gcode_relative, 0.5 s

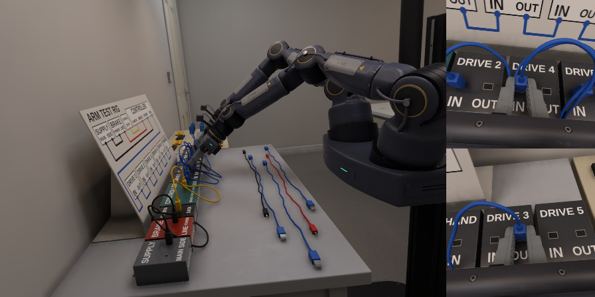R 625 -496 76, 75 -1 -67, -1 -100 0, 15. L 626 -202 75, 74 0 -67, 0 -100 1, 15. Base. Camera 505 812 371, 0 -97 -25, -99 2 -10

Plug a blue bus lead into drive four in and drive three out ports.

T1 G91 G1 X0.5 Y-0.3 Z-5.4 A0.0 B0.0 C0.0 S0.0
T2 G91 G1 X0.1 Y-0.4 Z-5.2 A0.0 B0.0 C0.0 S0.0
